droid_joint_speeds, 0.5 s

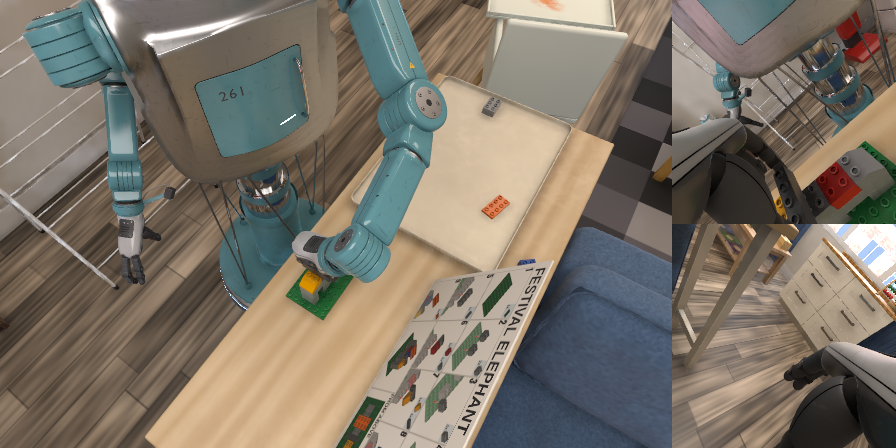R joints -56 -12 19 118 -8 -22 31, 90 -347 695, 0 0 -100, 77 -64 0, 96, tips 15 -12 123, 21 106 124, 4 106 125. L joints 66 0 -70 60 91 -96 -97, 401 -35 876, -1 1 -100, 90 44 -1, 39, tips 15 -9 124, 15 -81 125, 6 -45 63. Torso joints 332. Base. Camera 754 -171 1658, -46 24 -86, 50 87 -3

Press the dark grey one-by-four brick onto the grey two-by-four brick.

[0.00, 0.00, 0.00, 0.00, 0.00, 0.00, 0.00, 0.00, 0.000, 0.000, 0.000, 0.000, 0.000, 0.000, 0.000, 0.000, 0.000, -0.03, -0.03, -0.02, -0.09, -0.03, 0.03, -0.06, 0.75, 0.000, 0.000, 0.000, 0.000, 0.000, 0.000, 0.000, 0.000, 0.000, 0.000, 0.000, 0.000, 0.000]
